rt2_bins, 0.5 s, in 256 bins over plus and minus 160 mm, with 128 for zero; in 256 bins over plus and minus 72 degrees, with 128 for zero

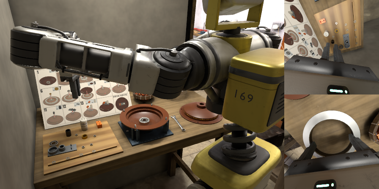R 523 -298 54, 0 0 -100, 38 93 0, 107. L 479 290 195, 0 0 -100, -70 71 0, 14. Base. Camera -274 535 542, 72 -54 -42, -61 -80 -1

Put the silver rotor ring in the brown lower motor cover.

0 92 202 161 128 128 128 0 128 128 128 128 128 128 223 128 128 128
